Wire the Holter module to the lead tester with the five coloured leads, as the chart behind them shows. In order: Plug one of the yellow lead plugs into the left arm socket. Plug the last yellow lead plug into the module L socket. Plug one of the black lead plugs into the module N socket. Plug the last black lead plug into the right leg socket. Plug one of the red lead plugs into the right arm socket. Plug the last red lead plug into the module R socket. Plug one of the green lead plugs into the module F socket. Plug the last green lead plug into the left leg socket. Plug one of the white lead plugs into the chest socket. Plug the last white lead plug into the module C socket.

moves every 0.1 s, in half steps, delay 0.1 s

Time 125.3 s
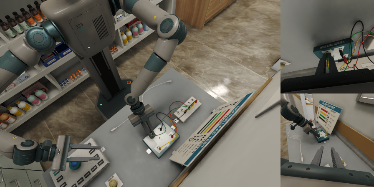C559 R435671276582556506507500400034e304619310 L494708302532579448585500553011e521604385

hold
hold
hold
L500496504
L500498504500500500510
hold
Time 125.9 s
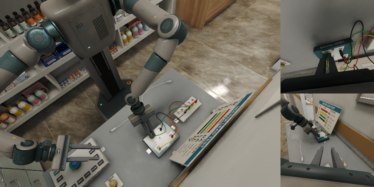C559 R435671276582556505507499400034e304618310 L494708302532579448585500553013e521604385

hold
L499500503
hold
hold
hold
L497490508
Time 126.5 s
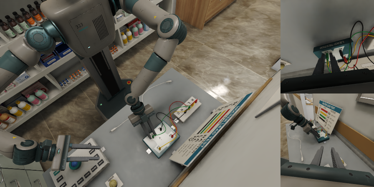C559 R435671277582556505507499400034e304618310 L494708302532579448585500553021e521604385

L494482514
L488464524
L480448535
L473432545501498502500
L468426552502494508505
